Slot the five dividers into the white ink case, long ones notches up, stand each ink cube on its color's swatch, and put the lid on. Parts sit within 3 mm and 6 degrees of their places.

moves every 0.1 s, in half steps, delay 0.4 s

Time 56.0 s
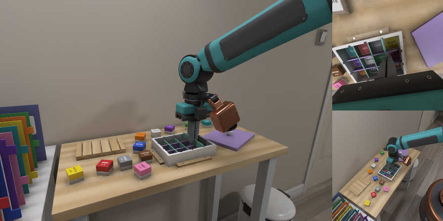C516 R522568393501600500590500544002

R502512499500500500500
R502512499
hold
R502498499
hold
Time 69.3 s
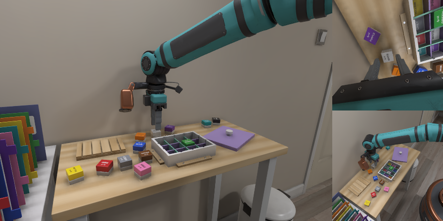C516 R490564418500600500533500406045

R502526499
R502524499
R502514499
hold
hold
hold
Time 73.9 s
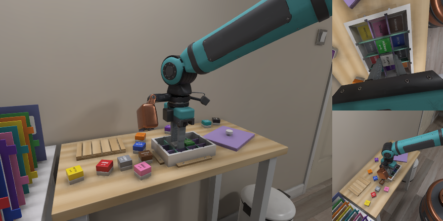C516 R509568387500600500543500410032

R502498499
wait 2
R500476496
R494456490500498500500
R475440464500492500500
R453442435500484500500
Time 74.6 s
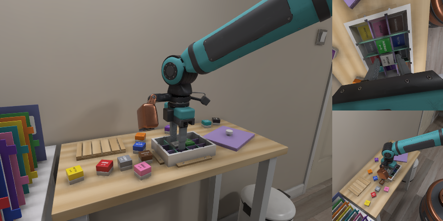C516 R509568387500600500543500410045

R433456410500476500500
R426472398500472500500
R422490395500472500500
R425504396500474500500
R435516409498478501500
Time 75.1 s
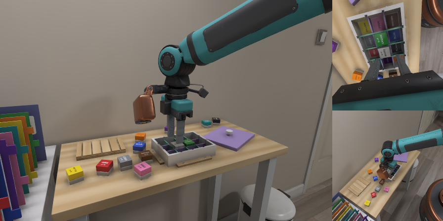C516 R504559381500600500548500412045

R449526428498484501500
R468530456
R485528479
R498520492
R502514496
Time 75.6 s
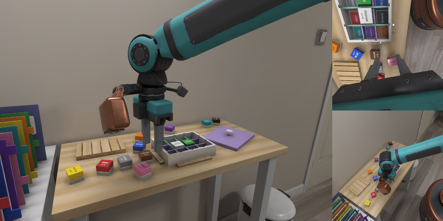C516 R488558360500600501564500423045

R502506499
hold
hold
hold
R503508501
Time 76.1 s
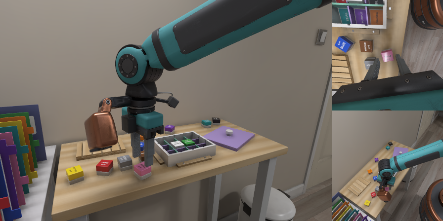C516 R485564356500600500565500424045

R503518501
R503526501
R502524499
hold
hold
hold
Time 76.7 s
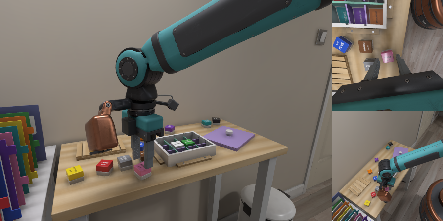C516 R485566356500600500565500424045

hold
R503498501500500500479
hold
hold
hold
hold
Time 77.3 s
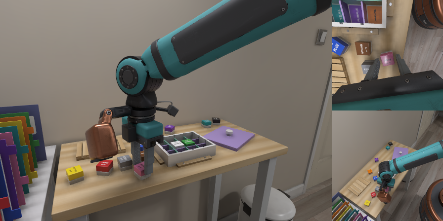C516 R484569356500600500565500424044

hold
R504474500500500500490
R507450503
R527422521501504502500
R549412542501508502500
R571420567500512500500
R587438581500516500500
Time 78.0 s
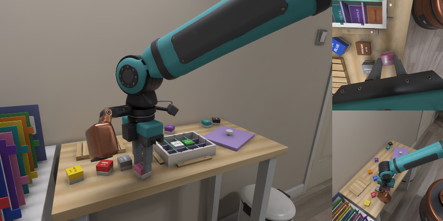C516 R485566356500600500565500424032

R596460591499518498500
R602474594502522499500
R603486596502522499500
R603496596502522499500
R601508593502518499500
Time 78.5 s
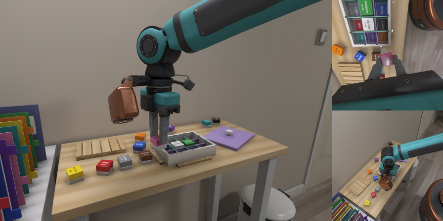C516 R498552369499600500559500419032

R594516588502516499500
R576524571502512499500
R555530551
R531532528
R515530512
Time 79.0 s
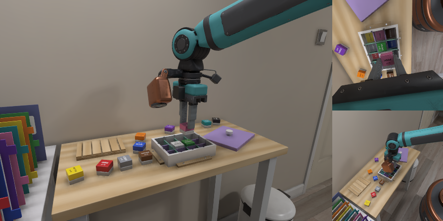C516 R519551389499600500546500411032

R505522501
R502516499
hold
hold
hold
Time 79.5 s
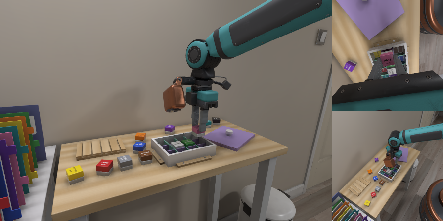C516 R526558396500600500543500410032

hold
R502510499
R502522499
R501534497
R501536497
R499532498
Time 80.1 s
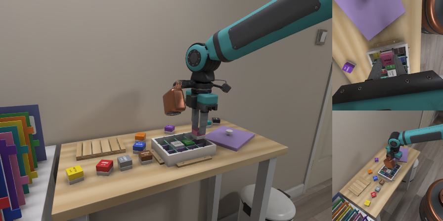C516 R526559396500600500543501410032

R502526499
R502516499
R502508499
hold
hold
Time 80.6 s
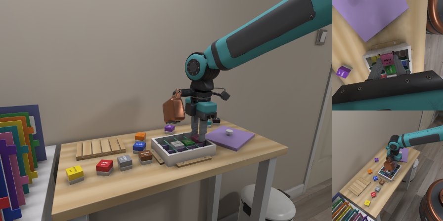C516 R526566395500600500543500410032

hold
hold
R502498499500500500513
hold
hold
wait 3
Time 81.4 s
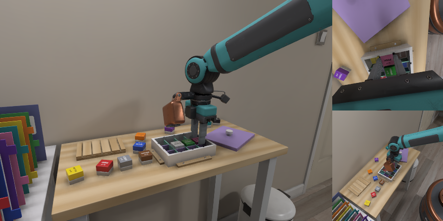C516 R526568395500600500543500410044

R499476503500498500500
R495456510500494500500
R476440538500478500500
R455442568500460500500
R436458595500440500500
R428476608500426500500
R427492610500422500500
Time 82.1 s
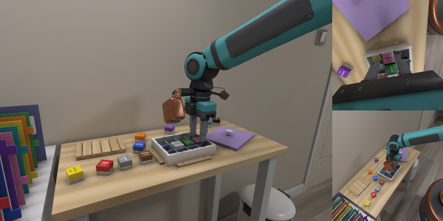C516 R525562397500600500547500412045

R430504608500424500500
R438516594500442500500
R452524574500460500500
R470528547501480502500
R486526523
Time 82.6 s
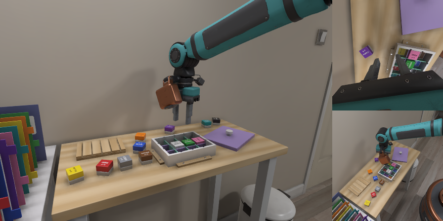C516 R511557419500600500583500445045

R497522507503498501500
R500514500
hold
R502502499500500500500
R502498499
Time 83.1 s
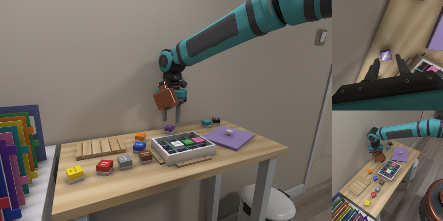C516 R504563429500600500592500461045

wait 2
R502508499500500500504
R502518499
R502526499
R502522499
R502514499
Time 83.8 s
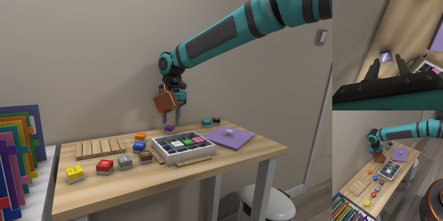C516 R504564429500600500592500461045

hold
hold
hold
R502498499500500500475
hold
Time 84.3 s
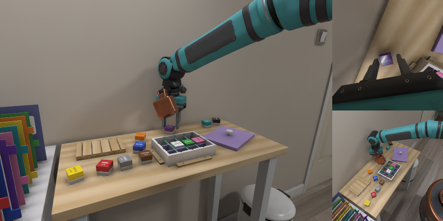C516 R504569429500600500592500461049

hold
hold
hold
hold
R502474499
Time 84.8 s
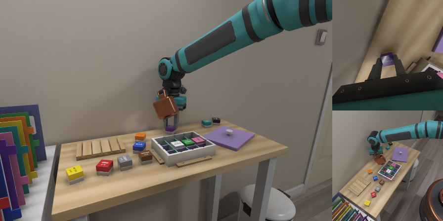C516 R504569429500600500592500461032

R500448493500502500500
R499418468500512500500
R496406437500524500500
R493416404500540500500
R490438380500554500500
R490462365500568500500
R490480361500572500500
R491496363499570503500
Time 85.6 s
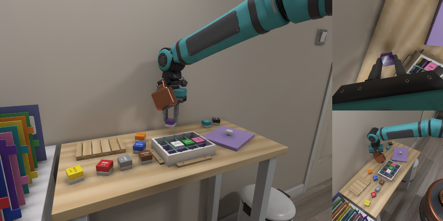C516 R504557423500600500588500453032

R491510370499560503500
R494524394498542501500
R495530423498526501500
R497534457
R500530481
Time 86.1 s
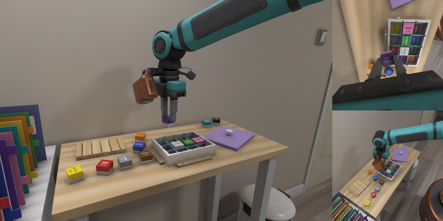C516 R501551396500600501557500418032

R501522495
R502514499
hold
R502500499
hold
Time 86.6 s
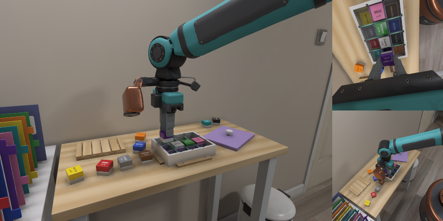C516 R500557383500600500543500410032

hold
R503510501
R503522501
R503534501
R502536499
R503532498
